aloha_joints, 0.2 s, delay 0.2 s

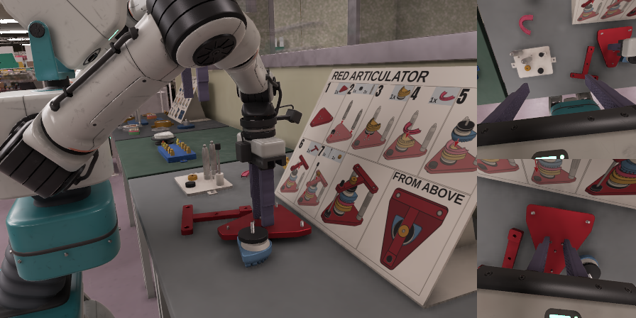R joints -47 141 49 113 118 -70 58, 412 -196 938, 0 0 -100, -3 -100 0, 32. L joints 144 19 -105 86 140 -99 64, 367 67 1173, 0 0 -100, 0 -100 0, 128. Torso joints 304. Base. Camera 127 -811 1238, 35 90 -25, 92 -38 -7
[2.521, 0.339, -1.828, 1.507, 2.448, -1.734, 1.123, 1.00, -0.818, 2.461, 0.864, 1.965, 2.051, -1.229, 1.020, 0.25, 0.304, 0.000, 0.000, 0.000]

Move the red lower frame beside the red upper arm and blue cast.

[2.520, 0.339, -1.828, 1.507, 2.447, -1.733, 1.122, 1.00, -0.830, 2.464, 0.856, 1.967, 2.039, -1.213, 1.024, 0.33, 0.304, 0.000, 0.000, 0.000]
